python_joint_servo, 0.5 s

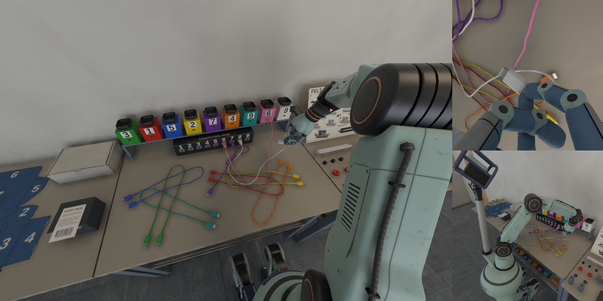R joints 32 25 87 30 66 66, 479 -198 145, 13 34 -93, -35 -86 -36, 11, tips 0 28 102, 7 2 144, -6 1 145. Torso joints 146. Base. Camera 60 192 644, 64 -16 -75, -24 -97 0
arm.servo_j([0.565, 0.436, 1.516, 0.520, 1.146, 1.152])
arm.gripper.move(0.011)
arm.move_thumb(0.000, 0.028, 0.102)
arm.move_index(0.007, 0.002, 0.144)
arm.move_middle(-0.006, 0.001, 0.145)
torso.move(0.146)
base.move(0.000, 0.000, 0.000)

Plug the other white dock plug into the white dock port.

arm.servo_j([0.617, 0.440, 1.487, 0.531, 0.925, 1.820])
arm.gripper.move(0.008)
arm.move_thumb(0.000, 0.028, 0.101)
arm.move_index(-0.004, 0.000, 0.138)
arm.move_middle(0.005, -0.001, 0.139)
